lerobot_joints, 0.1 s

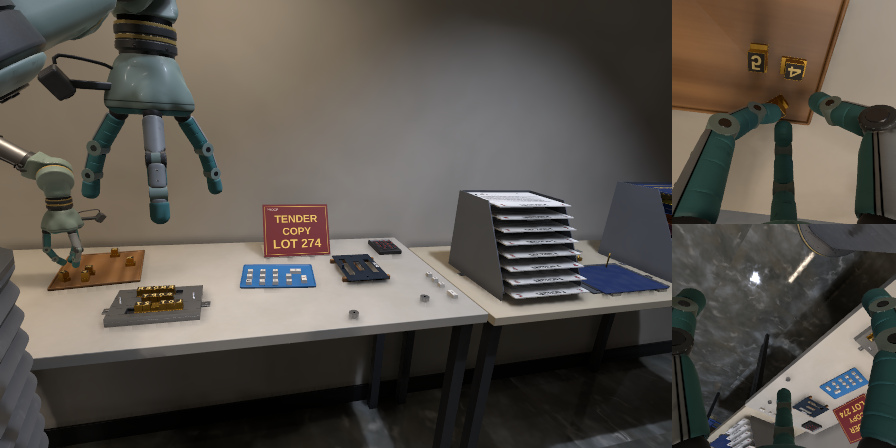R joints 120 35 -82 100 -114 140 108, 420 -165 411, 0 0 -100, 0 100 0, 142, tips 0 -82 147, 71 41 147, -71 41 147. L joints 51 113 -84 121 -110 66 -63, 188 557 69, 0 -1 -100, 59 -81 1, 22, tips 0 34 147, 10 -6 146, -10 -6 146. Torso joints 408. Base. Camera 415 -653 519, 42 86 -29, 90 -43 6
{"right_j1.pos": 120.1, "right_j2.pos": 35.4, "right_j3.pos": -82.3, "right_j4.pos": 100.1, "right_j5.pos": -113.9, "right_j6.pos": 140.0, "right_j7.pos": 107.6, "right_grip.pos": 100, "right_thumb_x.pos": 0.0, "right_thumb_y.pos": -81.8, "right_thumb_z.pos": 146.7, "right_index_x.pos": 70.7, "right_index_y.pos": 40.8, "right_index_z.pos": 146.7, "right_middle_x.pos": -70.7, "right_middle_y.pos": 40.8, "right_middle_z.pos": 146.7, "left_j1.pos": 51.3, "left_j2.pos": 113.5, "left_j3.pos": -83.8, "left_j4.pos": 120.9, "left_j5.pos": -110.3, "left_j6.pos": 66.4, "left_j7.pos": -63.2, "left_grip.pos": 16, "left_thumb_x.pos": 0.0, "left_thumb_y.pos": 34.0, "left_thumb_z.pos": 146.7, "left_index_x.pos": 9.8, "left_index_y.pos": -6.4, "left_index_z.pos": 146.3, "left_middle_x.pos": -9.8, "left_middle_y.pos": -6.4, "left_middle_z.pos": 146.3, "t1.pos": 408.3, "forward.pos": 0.0, "left.pos": 0.0, "turn_left.pos": 0.0}

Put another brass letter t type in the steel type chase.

{"right_j1.pos": 120.0, "right_j2.pos": 35.3, "right_j3.pos": -82.4, "right_j4.pos": 100.0, "right_j5.pos": -114.0, "right_j6.pos": 139.9, "right_j7.pos": 107.6, "right_grip.pos": 100, "right_thumb_x.pos": 0.0, "right_thumb_y.pos": -81.8, "right_thumb_z.pos": 146.7, "right_index_x.pos": 70.7, "right_index_y.pos": 40.8, "right_index_z.pos": 146.8, "right_middle_x.pos": -70.7, "right_middle_y.pos": 40.8, "right_middle_z.pos": 146.8, "left_j1.pos": 51.6, "left_j2.pos": 115.7, "left_j3.pos": -88.6, "left_j4.pos": 118.8, "left_j5.pos": -108.3, "left_j6.pos": 61.7, "left_j7.pos": -63.9, "left_grip.pos": 16, "left_thumb_x.pos": 0.0, "left_thumb_y.pos": 33.9, "left_thumb_z.pos": 146.4, "left_index_x.pos": 10.5, "left_index_y.pos": -6.8, "left_index_z.pos": 146.3, "left_middle_x.pos": -10.6, "left_middle_y.pos": -6.9, "left_middle_z.pos": 146.3, "t1.pos": 408.3, "forward.pos": 0.0, "left.pos": 0.0, "turn_left.pos": 0.0}
